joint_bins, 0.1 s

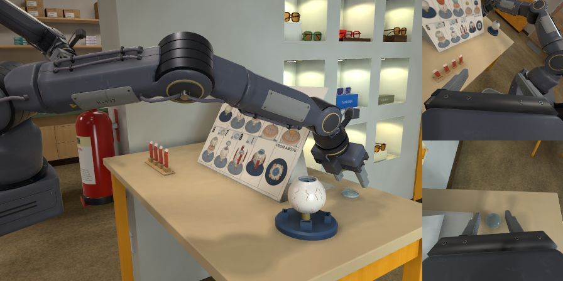R joints 55 67 39 42 140 -31 -21, 650 -637 825, 63 -14 -77, -22 -98 0, 56. L joints -9 12 -3 118 46 55 90, 370 30 1071, 1 -82 -57, -92 -23 31, 110. Torso joints 514. Base. Camera -156 -869 1103, 75 63 -22, 64 -77 -3

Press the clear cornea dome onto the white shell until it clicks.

128 128 128 128 128 128 128 129 128 128 128 128 128 128 128 255 128 128 128 128
